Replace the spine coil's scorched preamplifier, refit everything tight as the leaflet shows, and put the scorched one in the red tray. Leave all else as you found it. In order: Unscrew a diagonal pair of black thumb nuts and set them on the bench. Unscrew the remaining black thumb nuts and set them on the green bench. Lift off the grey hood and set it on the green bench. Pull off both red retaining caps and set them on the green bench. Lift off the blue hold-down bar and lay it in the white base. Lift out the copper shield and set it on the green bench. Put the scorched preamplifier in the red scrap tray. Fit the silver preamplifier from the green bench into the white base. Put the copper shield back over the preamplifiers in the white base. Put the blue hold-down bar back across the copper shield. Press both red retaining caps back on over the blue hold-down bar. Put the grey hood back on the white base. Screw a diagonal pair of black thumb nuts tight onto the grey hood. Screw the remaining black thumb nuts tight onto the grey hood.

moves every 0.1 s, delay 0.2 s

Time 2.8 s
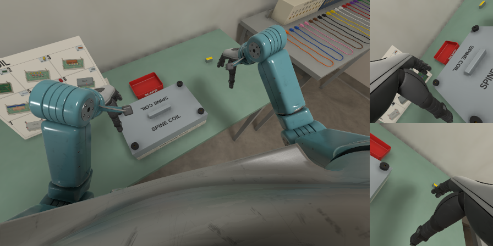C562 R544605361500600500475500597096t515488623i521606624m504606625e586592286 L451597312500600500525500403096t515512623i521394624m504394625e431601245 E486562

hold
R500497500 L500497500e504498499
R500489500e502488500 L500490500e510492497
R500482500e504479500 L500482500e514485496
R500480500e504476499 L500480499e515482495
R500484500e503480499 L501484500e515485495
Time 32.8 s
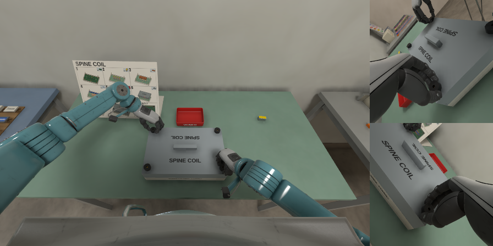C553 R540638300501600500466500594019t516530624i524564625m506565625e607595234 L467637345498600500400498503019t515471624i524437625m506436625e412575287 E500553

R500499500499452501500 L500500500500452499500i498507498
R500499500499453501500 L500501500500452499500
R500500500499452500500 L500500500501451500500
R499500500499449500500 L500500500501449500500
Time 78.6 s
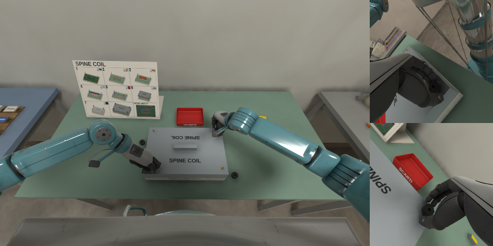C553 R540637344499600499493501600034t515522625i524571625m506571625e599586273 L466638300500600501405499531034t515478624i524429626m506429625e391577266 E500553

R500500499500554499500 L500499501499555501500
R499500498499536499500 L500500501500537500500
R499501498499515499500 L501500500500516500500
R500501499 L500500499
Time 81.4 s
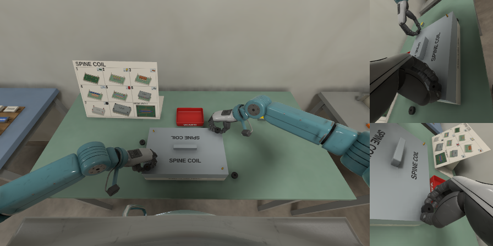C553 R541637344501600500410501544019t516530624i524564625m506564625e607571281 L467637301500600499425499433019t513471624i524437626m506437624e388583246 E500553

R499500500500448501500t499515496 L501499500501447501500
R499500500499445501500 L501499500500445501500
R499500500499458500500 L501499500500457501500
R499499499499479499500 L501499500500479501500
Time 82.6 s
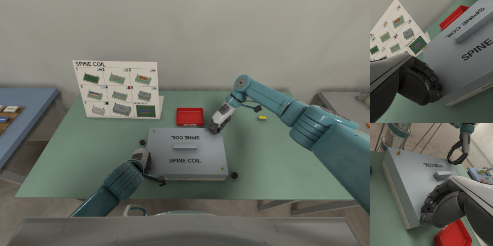C553 R541637344500600500413500450021t516528625i524564625m506564625e581568297 L467637301500600500514500401021t514472624i524436626m506436625e417605228 E500553

R500501500500532500500t500499500i500503500m500503500e538506482 L501500500500532500500t500502500i500497500m500498500
R500501499500546500500t500495500i500505500m500505500 L500500499500547500500t501505500i500493500m500494500
R501500498500550500500i500506500 L499500500500550500500
R501499500501548501500t499497500i500504501 L498500500499547500500i500497500
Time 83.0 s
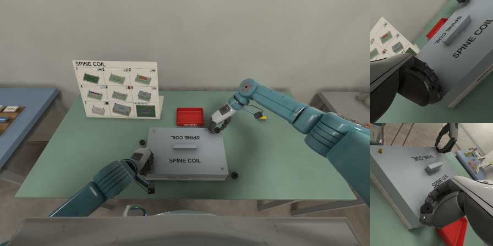C553 R541637344501600500404501473025t516527625i525566625m506567625e590570293 L467637301500600500489500401025t514474624i524434626m506434625e408601230 E500553

R500500499501545501500i499501501e525504477 L499501500499545500500t500501500m501499500
R499501499500542501500e515511478 L499500500499543499500
R499500499500542501500m501501500 L498500500499542499500
R499500500500544500500 L498500501499543499500
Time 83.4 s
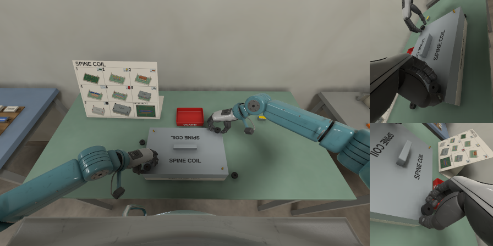C553 R541637344501600499412501548034t515522625i524572626m506571625e606571282 L467637300499600500423499437034t515478624i524429626m506429625e390586243 E500553

R500499501501546500500 L499500501499545500500t500499500
R500500501501549500500 L500500501499549500500
R500500501501553500500 L500500500499553500500
R501500501501556499500 L500500500499556499500
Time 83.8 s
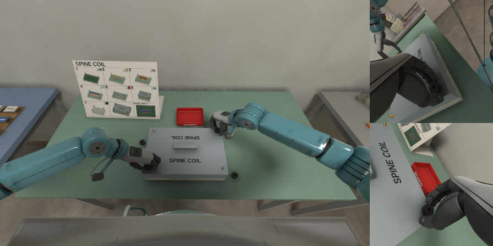C553 R541637344500600499458501591034t515522625i523571626m507572625e606578275 L467637300499600500400499495034t515478624i524429626m507429625e387578257 E500553

R501500501501557499500 L500500500499557499500
R500501500500557499500 L500500501499557500500
R500501499500557499500 L500500501500557501500
R499500498499544499500e454505511 L500499500500545501500
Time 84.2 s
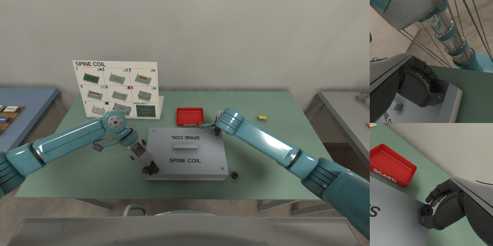C553 R541637344499600500536500593034t515522625i523571626m507572625e592590273 L467637301501600500427500568033t515477624i524429626m507429625e397578272 E500553

R499500498499523498500 L500499500500523501500
hold
hold
hold
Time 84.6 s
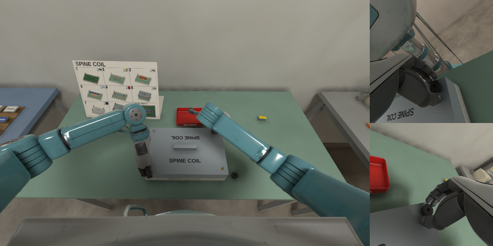C553 R541637344500600500577500564034t515522625i523571626m507572625e574594276 L467637301500600500469500595033t515477624i524429626m507429625e408578283 E500553

R500501500500499500500t500504500i500495500m500497500 L500501500t500497500i500505499m500502500
Rt500506500i500493500m500495500 L500501500500499500500t500495500i500507499m500505500
R500501499500498501500t500506500i500493500m500495500 L500501500500498500500t500495500
R499500500500497500500t500506500i500493500m500495500 L500500500500497500500t500495500i500505500m500505500
R500500500500497500500t500500499i500498500m500495500 L500500500500497500500t500495500i500504500m500505500
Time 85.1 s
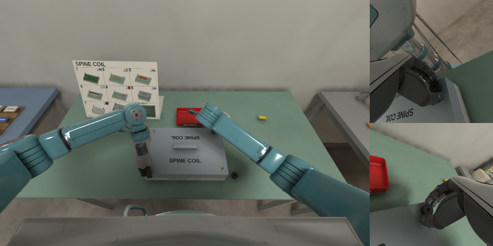C553 R541637344501600500576500565028t515525625i524567626m507569625e574594277 L467637301500600500469500595028t515475624i524433625m507431625e409578283 E500553

R500500500500496500500i500498499m500495500 L500500499500497500500t500501500i500499500m500505500
R500501500500494500500t500505498i500494498m500499499 L500500499500494500500m500505500
R499501500500488500500t501512498i499492498m499497498 L500500500500488500500t501493498i499503499m500501499
R499500500499471500500t501515497i499491498m499497498 L499500500500471500500t502486497i499507499m499502499
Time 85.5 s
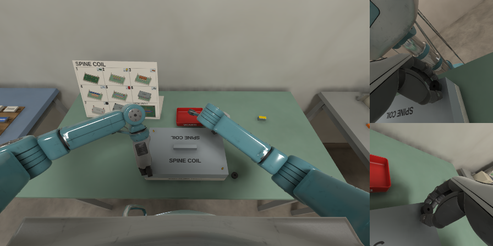C553 R541637344500600500573500568023t515527624i524564626m507564626e576594276 L467637301500600500465500594022t515473625i524436626m507436625e408578282 E500553

R499500500499454500500m500496498e546490492 L499500500500454500500t502489498i499505500m499501499
R500500500500446501500i499491498 L499500499500445500500t502489498i499504499m500503499
R500500500500444501500t502515496i498490497m500495498 L500500499500444500500t503488497i499505498m500504498
R499500499500443501500t503517495 L500501499500444500500t503487497i499506498
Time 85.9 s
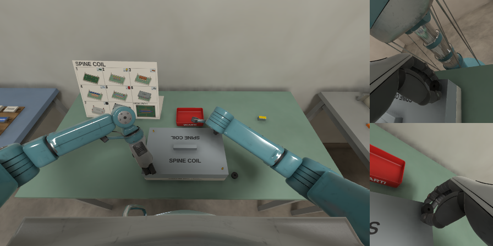C553 R541637344501600499541500591020t514529624i524563626m506564625e587592274 L467637301500600500431499573020t514472624i524437626m506437625e401579275 E500553

R499501499499444501500t503518495i498489496m499494498e535468507 L500500499500444499500t504485496i499507498m500505498
R500500499499448501500 L500500499500448499500t504484495m500505498
R500500499499453501500t504517495m500494498 L500500499501452499500t504483495i499508498m500506498
R500500500500456501500 L501500498501455500500
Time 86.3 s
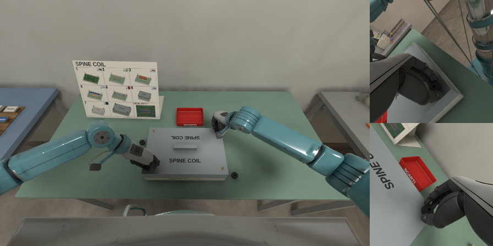C553 R540637344501600500462501593019t514529624i524563626m506564625e604581274 L466637301499600500400499500019t513471624i524437625m506437625e388578260 E500553

R500500500500457501500 L502499498501457500500
R500500500500458500500 L502499499500457500500
R500499500499455500500 L502499499500455499500
R500499500499451500500 L502498499501451500500
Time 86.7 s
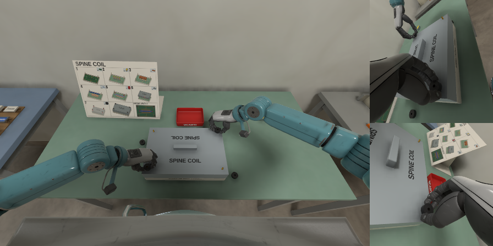C553 R541637344501600500413501550019t515529624i524563626m506563625e607572280 L466637301499600500421499439019t513471624i524437625m507437625e387582247 E500553

R499498500500448501500 L502498500501447500500
R499498500500445501500 L502497500501445500500
R499498500500458500500 L501497500501458500500
R499498499500479500500 L501497500501479501500
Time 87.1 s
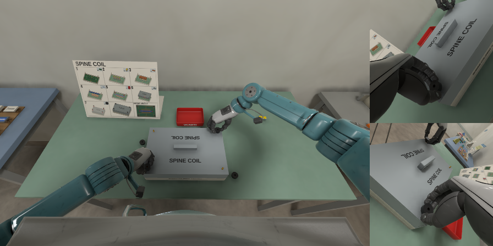C553 R541637344500600500401500484019t515529624i524563626m506563625e594571290 L466637301500600499478499403019t513471624i524437625m507437625e401597235 E500553

R500500499500494499500 L501499500500494501500
Rt502515496i498490497m500496499
Rt502512497i498491498m500497499 L501500500
R500500500500502500500
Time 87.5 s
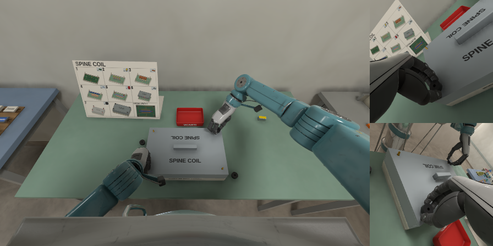C553 R541637344499600500415499448019t515529624i524563626m506563625e581568297 L466637300500600500516500401019t514471624i524436626m507437625e415604230 E500553

R500498500500510500500t502513497m500497499 L501498500500502500500
R500497500500518500500e525501491 L501497500500505500500t504484495i498509497
R500495500500521500500 L501495500500506500500
R501493499500521500500 L499492500500506500500
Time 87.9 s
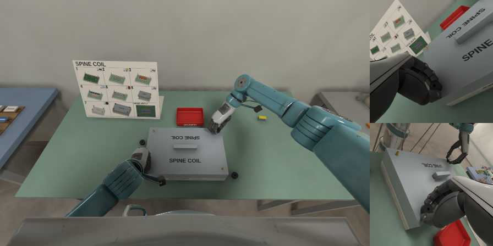C553 R541636344500600500413500450020t515529624i524563626m506563625e584568296 L467637300500600500516500401019t514471624i524436626m507437625e415604230 E500553

R503488499500521500500 L493487500500504500500
R507485499500523500500 L482485500500503500500
R512489497500534500500t502515496i499490497 L468492499500504500500
R516495496500545500500t502516495i498489496m500496498 L459503498500506500500t501485496i499511497
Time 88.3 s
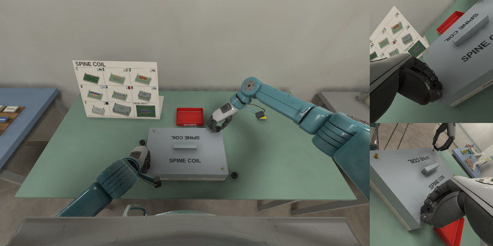C553 R541634344501600500402501478020t515529625i524563626m506563625e595568291 L466634300500600500507500400019t516470624i523436626m507437625e411602231 E500553

R516498495500550501500t502518495i498488496m500495498e538502466 L467517498500505500500
R515499495500550501500e525516463 L480529499500503500500
R516499496500551501500e512529461 L491543500
R518500497501553500500e503529466 L497552500
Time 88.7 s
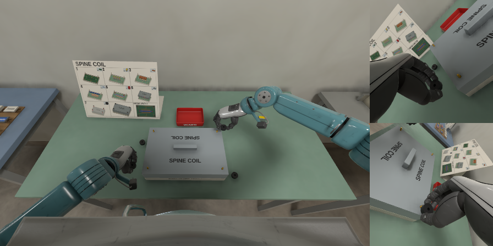C553 R546630343502600500405502531019t515529624i524563626m507563625e611568280 L453632300500600500501500400019t516470624i524436626m507437625e397593227 E500553

R518502497501553500500e497525475 L500547499
R516505497501550500500 L500535499
R513518498500540500500 L500522500
R509532498500527499500 L500514500
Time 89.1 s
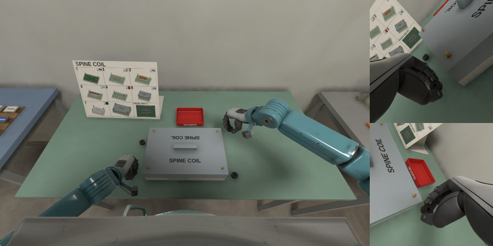C553 R554630341500600500459500591019t515529624i524563626m507563625e614579266 L449653300500600500499500400019t516471624i524436626m507438625e398594223 E500553

R505547499500514499500 Lt500485496i498510497
R502554499 L500502500
R500548499
R500536499
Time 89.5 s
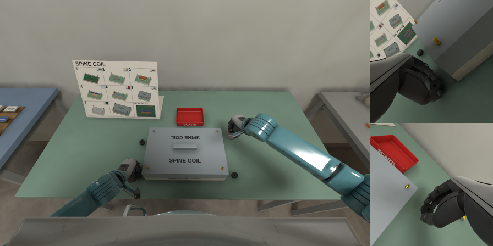C553 R558642340500600500500500600019t515529624i524563626m507563625e607588261 L449659300500600500499500400019t516471624i524436626m507438625e400595223 E500553

R500523500
R500515499t503515496i498489497m499496499
R500507499t503512497i498490497m500497499
hold
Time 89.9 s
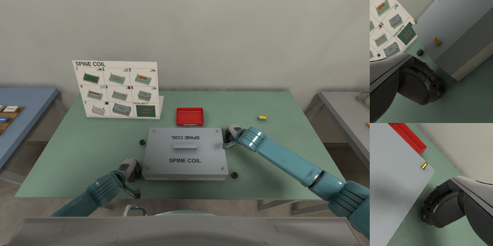C553 R558657340500600500501500600019t515529624i524563626m507563625e602592259 L449659300500600500499500400019t515471624i524436626m507438625e400595222 E500553

Rm500497499
hold
hold
Rt501506499i499495499m500498500 Lt500492498i499505499m500503499
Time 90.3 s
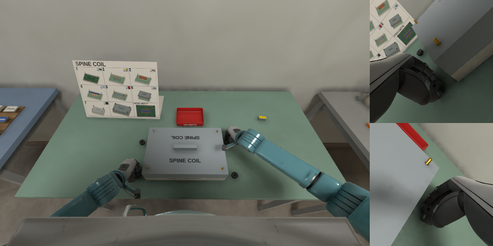C553 R558659340500600500501500600020t516529625i524563626m507563625e602593259 L449659300500600500499500400019t515471624i524436626m507438625e400595223 E500553

Rt500499500i500499500m501500500 Lt501500500i500501500m500501500
Ri500501500m500501500 Lt500501500i500499500m500499500
Rt500499500i500502500m500502500 Lt500501500i500498500m500498500
Rt500499500i500502500m500503500 Lt500501500i500497500m500497500
Rt500498500i500503500m500503500 Lt500502500i500497500m500497500
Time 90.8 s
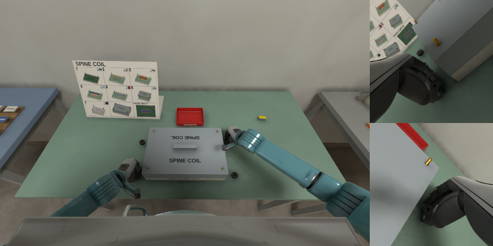C553 R558659340500600500501500600023t515527625i524564627m507564625e602593259 L449659300500600500499500400021t515473625i524435626m507437625e400595222 E500553

Rt500494500i500507499m500506500 Lt500507500i500494500m500493500
Rt500496500i500506499 Lt500505500
Ri500503499
Lm500498500
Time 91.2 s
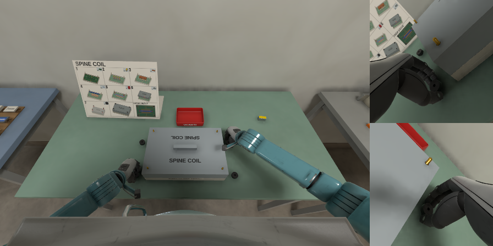C553 R558659339500600500501500600029t515525625i524568626m507568625e602593259 L449659300500600500499500400028t515475625i524431626m507433625e400595222 E500553

hold
hold
R501492499 L500492500
R503477497500499500500e514489501 L500478500
R510465490499495500500 L500463500
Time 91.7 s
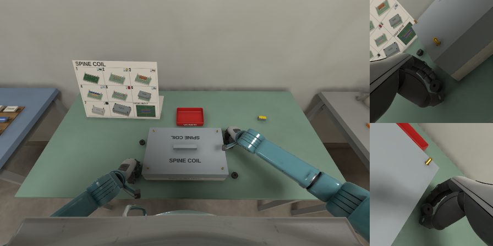C553 R558659339500600500501500600034t515522625i524571625m507571625e602593259 L449659300500600500499500400035t515479625i524428626m507428625e400595222 E500553

R519459480499491500500 L501453500e487491509
R526458472500488500500 L508453503
R529459468500487500500 L517460507
R530461468499486500500 L530470512
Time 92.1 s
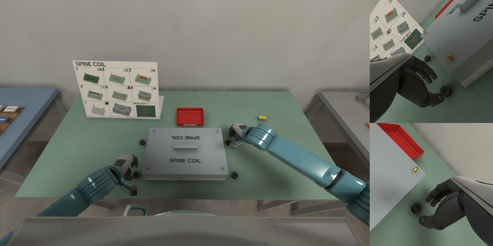C553 R562646335501600500494500600034t515522625i524571625m507571625e612586257 L450646300500600500499500400035t515479625i524428626m507428625e396593224 E500553

R529463468499486500500 L542478517
R525468473499488501500 L551484521
R519477480499492501500 L554488522
R511486488499495500500 L554492522e552513536
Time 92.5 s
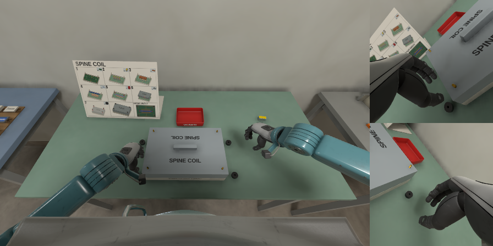C553 R574630322501600501475500597034t515522625i524571625m507571625e630566247 L461632305500600500499500400035t515479625i524428626m507428625e406600234 E500553

R504494495 L554495522e550507534
L552498522e548503529
R501500500 L551501520e546499525
L543502517
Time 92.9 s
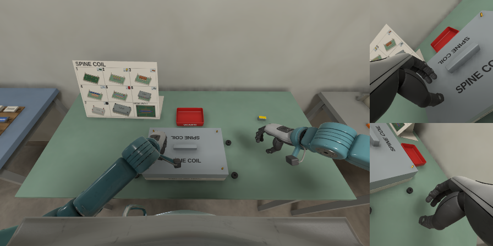C553 R579623316501600500467500594034t515522625i524571625m507571625e636554243 L481628313500600500499500400035t515479625i524428626m507428625e428606249 E500553

L531502512
L518502507
L508501503
hold
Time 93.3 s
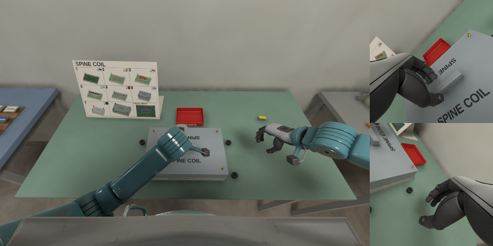C553 R580623316501600500467501594034t515522625i524571625m507571625e636554243 L502629321499600500499500400035t515479625i524428626m507428625e444605258 E500553

hold
hold
L499507501
L499514501
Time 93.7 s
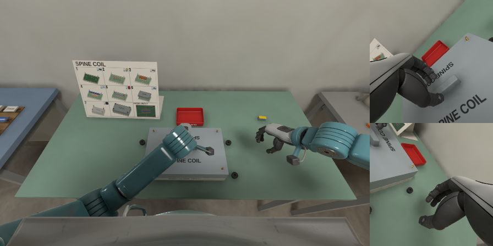C553 R580623316501600500467501594034t515522625i524571625m507571625e636554243 L504629322500600500499500400035t515479625i524428626m507428625e446605258 E500553

L499517501
L500516500
L500513500
L500509500
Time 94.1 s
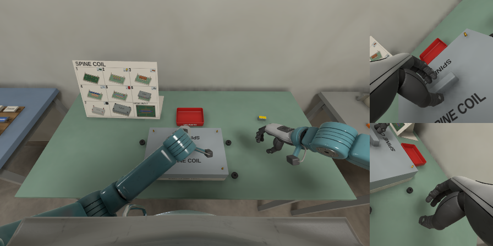C553 R580623316501600500467501594034t515522625i524571625m507571625e636554243 L504634322500600500499500400035t515479625i524428626m507428625e445605257 E500553

hold
hold
hold
Lt500494500i500507500m500505500
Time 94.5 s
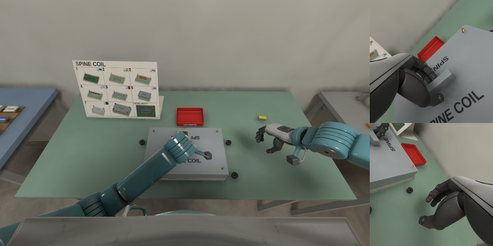C553 R580623316501600500467501594034t515522625i524571625m507571625e636554243 L504637322500600500499500400035t515479625i524428626m507428625e445605256 E500553

hold
Lt500494500i500507500m500505500
Lt500495500i500507500m500505500
Lt500495500i500507500m500505500
Lt500495500i500507499m500505500
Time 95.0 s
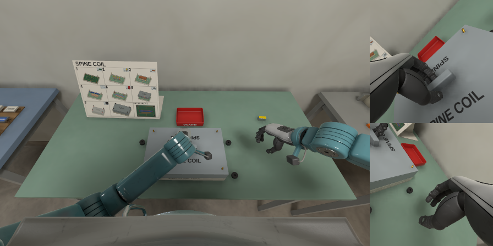C553 R580623316501600500467501594034t515522625i524571625m507571625e636554243 L504637322500600500499500400023t515473625i524435626m507433625e445605256 E500553

Lt500495500i500502499m500505500
L500501499t500500499m500505500
Lt500495498i499505498m500502499
Lt501485495i498511497m499506497
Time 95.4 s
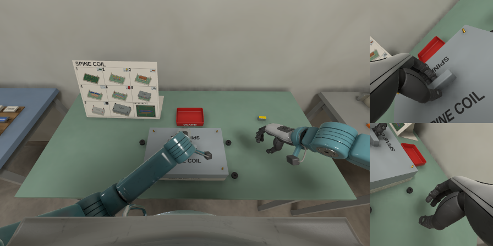C553 R580623316501600500467501594034t515522625i524571625m507571625e636554243 L504637322500600500499500400015t515469625i524438626m507438626e445605256 E500553

Lt502476492i497514496m499510495
Lt503474490i497515495m499511495
L500499500m499511495
L500498500i498515494
L500496500
L500493500
L500489500
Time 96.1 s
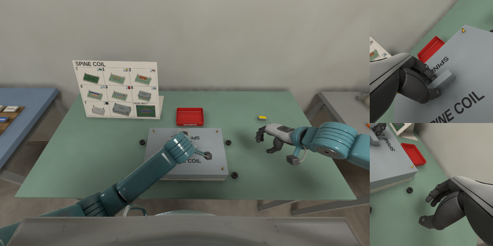C553 R580623316501600500467501594034t515522625i524571625m507571625e636554243 L504637322500600500499500400012t515467624i524440626m506439625e445606256 E500553

L500487500
L500481500
L500473500
L498466500
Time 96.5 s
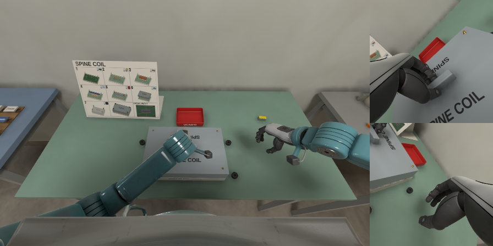C553 R580623316501600500467501594034t515522625i524571625m507571625e636554243 L504634322500600500499500400012t516467624i524440626m506439625e445605256 E500553

L494464499e500495512
L483468500
L470477502
L460487503
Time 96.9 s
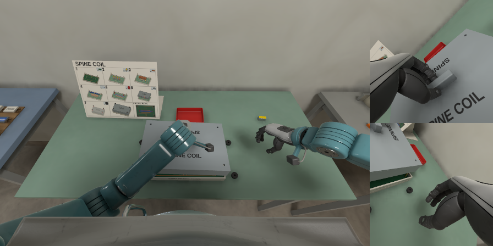C553 R580623316501600500467501594034t515522625i524571625m507571625e636554243 L503623322500600500499500400012t516467624i525440626m506439625e447604260 E500553

L454494503e461499498
L452497503e457497497
L452498504e459495493
L452498503
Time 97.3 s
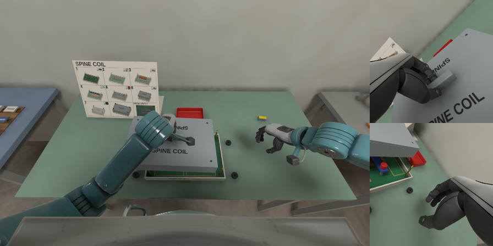C553 R580623316501600500467501594034t515522625i524571625m507571625e636554243 L487617323500600500499500400012t515467624i525440626m506439625e435603260 E500553

L452498503t502476490m500512494
L452499503
L452498504
L452498503
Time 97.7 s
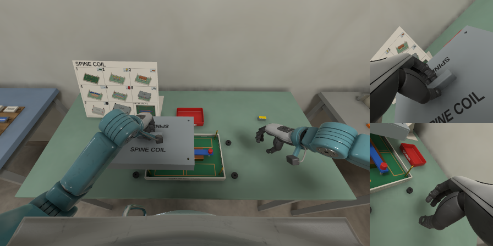C553 R580623316501600500467501594034t515522625i524571625m507571625e636554243 L467617324500600500499500400012t515467624i525440626m506439625e419601255 E500553

L452498503
L452498503
L452498503
L452500503
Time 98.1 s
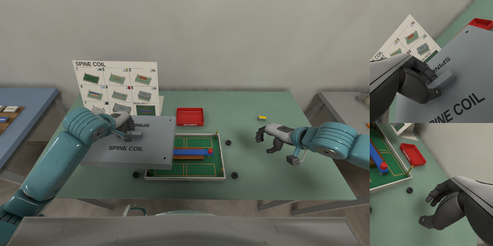C553 R580623316501600500467501594034t515522625i524571625m507571625e636554243 L447617326500600500499500400012t515467624i525440626m507439625e405597249 E500553

L452503503
L454509503
L456515503500500501500
L460522503
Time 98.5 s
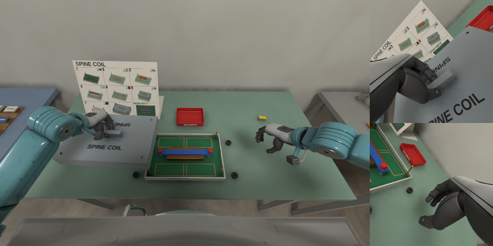C553 R580623316501600500467501594034t515522625i524571625m507571625e636554243 L427617327500600500499500400012t515467624i525440626m507439625e393590241 E500553

L463528503
L466531502
L467532502
L471529501
